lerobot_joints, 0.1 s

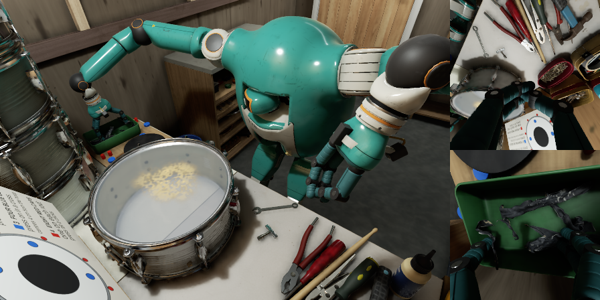R joints 68 100 -71 76 107 -76 -4, 387 -614 791, -20 1 -98, 98 -9 -20, 106, tips 0 -60 146, 12 65 146, -12 60 146. L joints 132 114 -89 131 -69 72 88, 409 291 1029, 31 -26 -91, 74 67 6, 0, tips 0 -1 139, 12 7 141, -12 1 145. Torso joints 404. Base. Camera 718 377 1378, -55 -54 -64, -65 75 -7
{"right_j1.pos": 67.6, "right_j2.pos": 99.7, "right_j3.pos": -70.9, "right_j4.pos": 75.5, "right_j5.pos": 107.5, "right_j6.pos": -76.2, "right_j7.pos": -3.6, "right_grip.pos": 84, "right_thumb_x.pos": 0.0, "right_thumb_y.pos": -60.5, "right_thumb_z.pos": 145.6, "right_index_x.pos": 11.5, "right_index_y.pos": 65.0, "right_index_z.pos": 145.6, "right_middle_x.pos": -11.5, "right_middle_y.pos": 59.9, "right_middle_z.pos": 146.4, "left_j1.pos": 132.3, "left_j2.pos": 113.6, "left_j3.pos": -88.7, "left_j4.pos": 131.2, "left_j5.pos": -68.9, "left_j6.pos": 71.7, "left_j7.pos": 87.5, "left_grip.pos": 0, "left_thumb_x.pos": 0.0, "left_thumb_y.pos": -0.7, "left_thumb_z.pos": 139.3, "left_index_x.pos": 11.5, "left_index_y.pos": 7.3, "left_index_z.pos": 140.7, "left_middle_x.pos": -11.5, "left_middle_y.pos": 0.5, "left_middle_z.pos": 145.3, "t1.pos": 404.1, "forward.pos": 0.0, "left.pos": 0.0, "turn_left.pos": 0.0}

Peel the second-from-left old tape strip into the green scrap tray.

{"right_j1.pos": 67.2, "right_j2.pos": 99.5, "right_j3.pos": -70.9, "right_j4.pos": 75.5, "right_j5.pos": 108.0, "right_j6.pos": -75.2, "right_j7.pos": -3.8, "right_grip.pos": 88, "right_thumb_x.pos": 0.0, "right_thumb_y.pos": -60.5, "right_thumb_z.pos": 145.6, "right_index_x.pos": 11.5, "right_index_y.pos": 62.9, "right_index_z.pos": 145.8, "right_middle_x.pos": -11.5, "right_middle_y.pos": 71.1, "right_middle_z.pos": 144.0, "left_j1.pos": 132.3, "left_j2.pos": 113.4, "left_j3.pos": -88.7, "left_j4.pos": 131.1, "left_j5.pos": -69.0, "left_j6.pos": 71.8, "left_j7.pos": 87.6, "left_grip.pos": 0, "left_thumb_x.pos": 0.0, "left_thumb_y.pos": 6.9, "left_thumb_z.pos": 142.3, "left_index_x.pos": 11.5, "left_index_y.pos": -5.8, "left_index_z.pos": 147.3, "left_middle_x.pos": -11.5, "left_middle_y.pos": -6.8, "left_middle_z.pos": 148.3, "t1.pos": 404.0, "forward.pos": 0.0, "left.pos": 0.1, "turn_left.pos": 0.0}
